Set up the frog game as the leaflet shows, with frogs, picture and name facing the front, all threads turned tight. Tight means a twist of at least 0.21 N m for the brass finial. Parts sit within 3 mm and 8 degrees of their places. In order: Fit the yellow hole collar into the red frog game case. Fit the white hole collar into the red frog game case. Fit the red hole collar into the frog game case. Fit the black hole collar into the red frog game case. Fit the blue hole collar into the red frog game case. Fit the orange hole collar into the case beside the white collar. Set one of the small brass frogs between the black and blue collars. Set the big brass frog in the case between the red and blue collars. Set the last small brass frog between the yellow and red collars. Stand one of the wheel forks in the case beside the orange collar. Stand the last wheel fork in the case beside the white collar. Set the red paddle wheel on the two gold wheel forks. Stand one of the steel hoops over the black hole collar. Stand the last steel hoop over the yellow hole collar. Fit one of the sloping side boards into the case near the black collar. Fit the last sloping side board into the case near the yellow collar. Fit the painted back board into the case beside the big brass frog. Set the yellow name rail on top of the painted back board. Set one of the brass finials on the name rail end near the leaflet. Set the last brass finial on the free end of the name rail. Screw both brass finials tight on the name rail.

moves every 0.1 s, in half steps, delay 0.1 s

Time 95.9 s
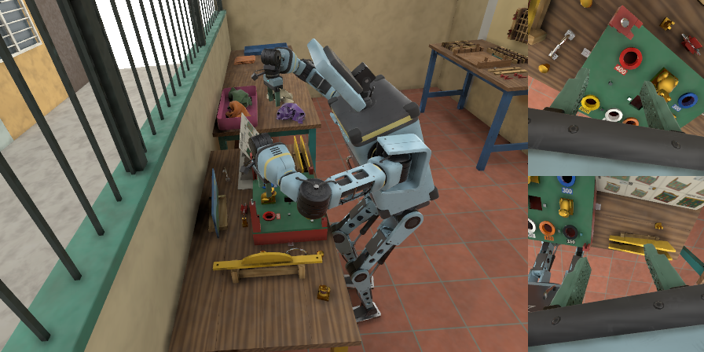C536 R492658608501600500453500588066e528638661 L485702494499600500453500588064e532662430

B507491561
B506492553
B505494544
B504495533
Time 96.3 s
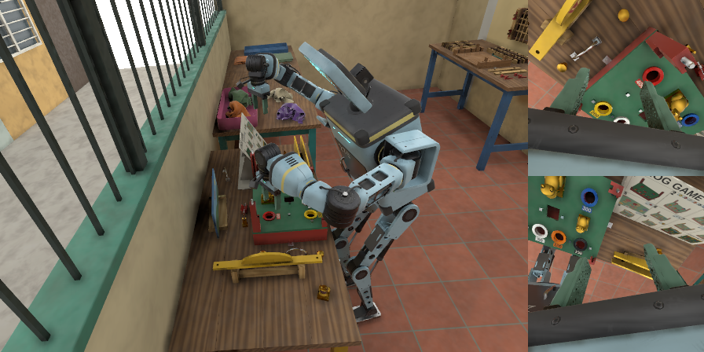C536 R480658591501600500439500579066e510638652 L491702478499600500439500579064e545662424

B502497520
B500499508
hold
hold
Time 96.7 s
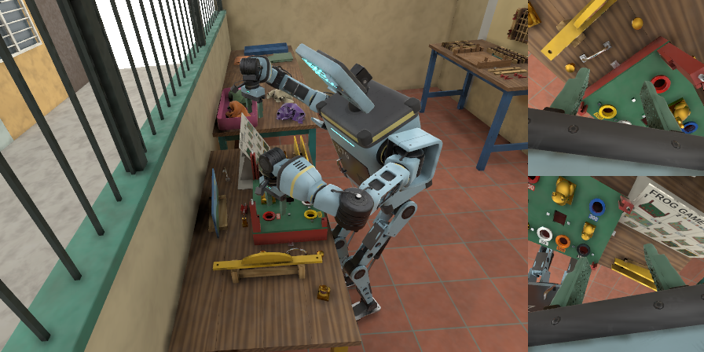C536 R475658584501600500434500575066e501638647 L494702471499600500434500575064e552662421

hold
hold
L513518483500494500492
L529536467500488500500
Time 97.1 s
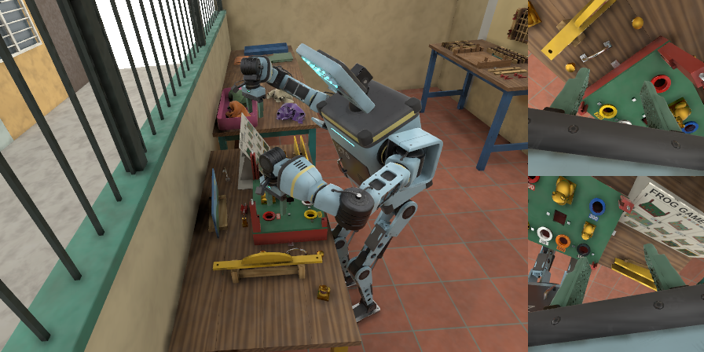C536 R475658584500600500434500575066e502638647 L495702471499600500434500575064e553662420

L544552451500484500500
L551560442500480500500
L554564439500478500500
L551564440500480500500
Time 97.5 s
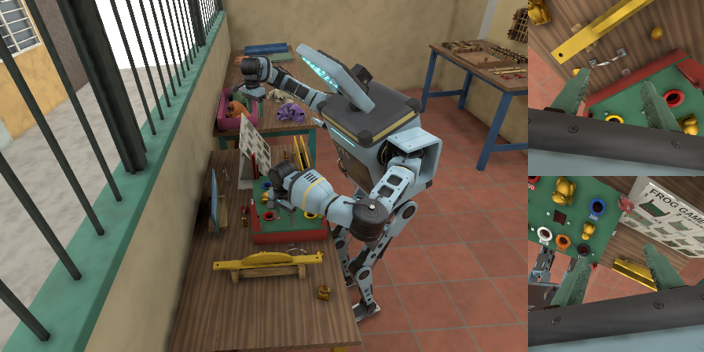C536 R475658584500600500434500575066e502638647 L503712462499600500426500567064e562667413

L551566440500480500500
L554566439501478498500
L554564437501478498500
L554564439500480500500
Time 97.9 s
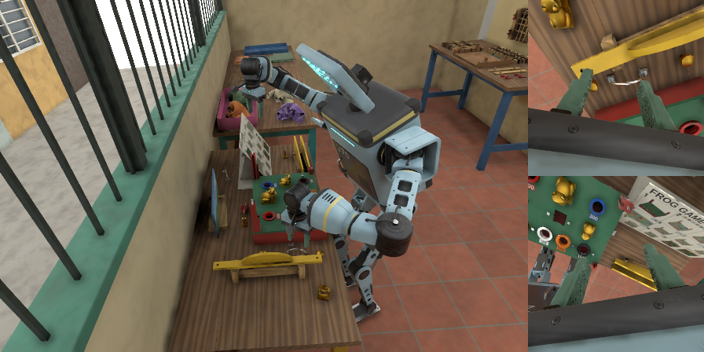C536 R475658584500600500434500575066e502638647 L514727449500600500416500554056e578674405

L554566439500480500500
L551564440500478500500
L548560443500480500500
L545554447500482500500
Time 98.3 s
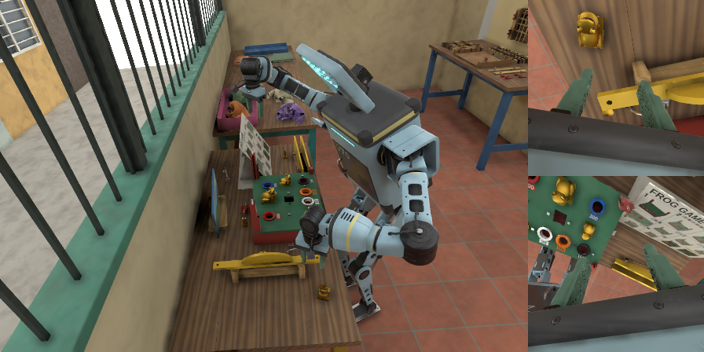C536 R475658584500600500434500575066e502638647 L527742433500600500407500538056e598678400

L535542458500486500500
L525530472500490500500
L512516487
hold
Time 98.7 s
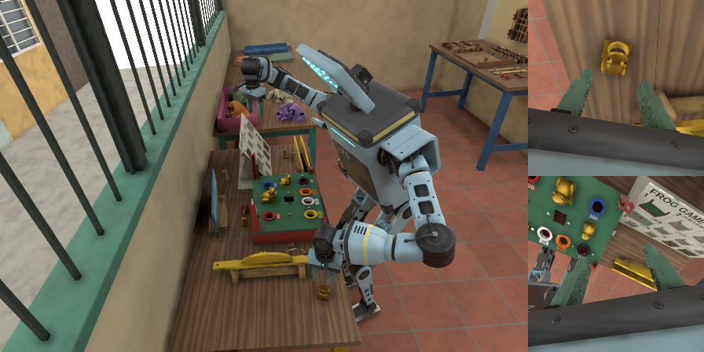C536 R476658584500600500434500575066e502638647 L534751426500600500404500529056e605678399

hold
L497518497e494498500
L495538494499500502500
L495552494
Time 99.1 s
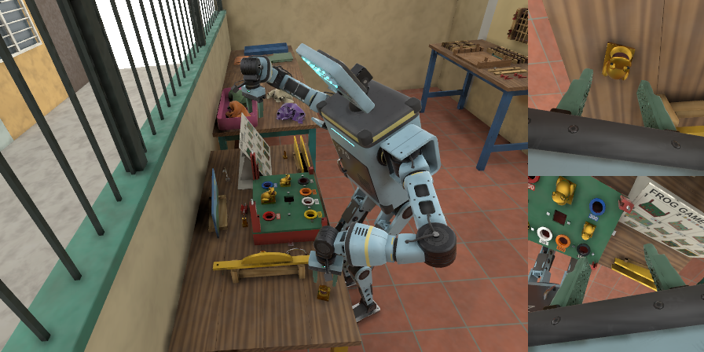C536 R475658584500600500434500575066e502638647 L534752425500600500404500529056e604678399

L501556498
L501548498
L500536500
L499528502
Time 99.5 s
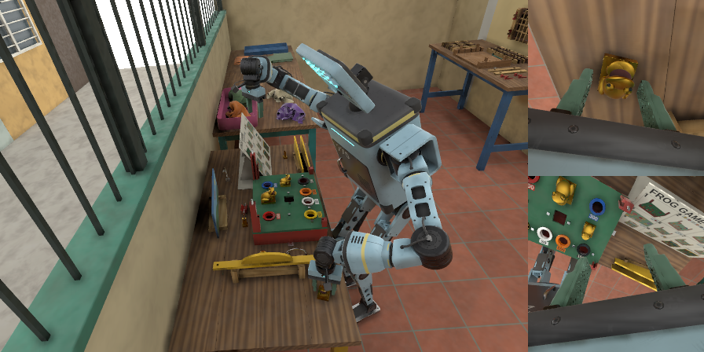C536 R475658584500600500434500575066e502638647 L533765424499600500404499529056e602683400

L502524501
hold
L500504500
hold
